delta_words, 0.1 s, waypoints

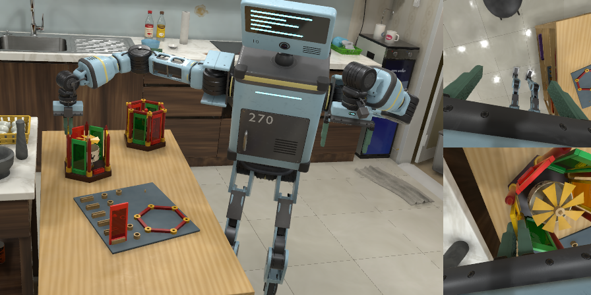R -520 843 1905, 0 100 0, 96 0 29, 5. L 422 565 1380, 0 100 0, -99 0 15, 110. Base. Camera 1025, 5 41 91, 99 -11 0

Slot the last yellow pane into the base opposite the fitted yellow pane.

R left 1 down 2 close 5 L right 0 tipaway 0 B500500500
